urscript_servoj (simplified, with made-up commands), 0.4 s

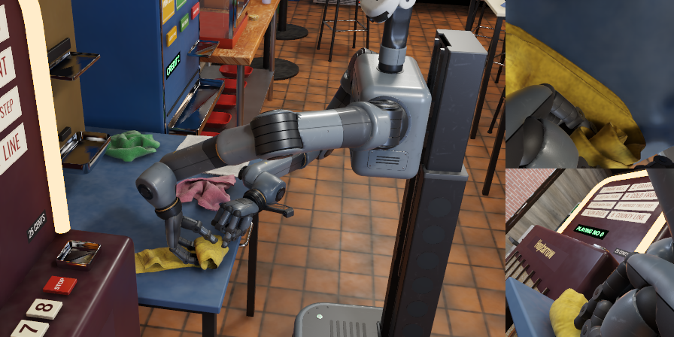R joints 21 12 -52 95 -165 13 -171, 435 253 802, 40 61 -68, 37 57 73, 0, tips 24 43 81, 23 47 124, 6 44 75, -13 40 67. L joints 90 62 -112 89 121 -76 37, 476 270 799, -87 -8 -48, -48 -6 87, 25, tips 16 -25 125, 25 -66 128, 6 -67 126, -14 -69 123. Torso joints 573. Base. Camera 279 1497 1705, 6 -87 -48, -100 -9 3
right: servoj([0.3691, 0.2133, -0.9121, 1.6578, -2.8795, 0.2248, -2.9864])
right: rq_move(255)
right: set_thumb([0.024, 0.043, 0.081])
right: set_index([0.023, 0.047, 0.124])
right: set_middle([0.006, 0.044, 0.075])
right: set_ring([-0.013, 0.040, 0.067])
left: servoj([1.5679, 1.0805, -1.9473, 1.5505, 2.1125, -1.3286, 0.6386])
left: rq_move(187)
left: set_thumb([0.016, -0.025, 0.125])
left: set_index([0.025, -0.066, 0.128])
left: set_middle([0.006, -0.067, 0.126])
left: set_ring([-0.014, -0.069, 0.123])
set_torso([0.573])
set_base([0.000, 0.000, 0.0000])

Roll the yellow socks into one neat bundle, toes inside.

right: servoj([0.3717, 0.2126, -0.9123, 1.6544, -2.8785, 0.2244, -2.9855])
right: set_thumb([0.024, 0.044, 0.080])
right: set_index([0.024, 0.046, 0.124])
right: set_ring([-0.013, 0.041, 0.067])
left: servoj([1.5757, 1.0910, -1.9455, 1.5631, 2.1144, -1.3361, 0.6420])
left: rq_move(111)
left: set_thumb([0.017, -0.013, 0.124])
left: set_index([0.027, -0.081, 0.125])
left: set_middle([0.006, -0.089, 0.123])
left: set_ring([-0.016, -0.080, 0.121])
set_base([0.000, 0.000, -0.0003])
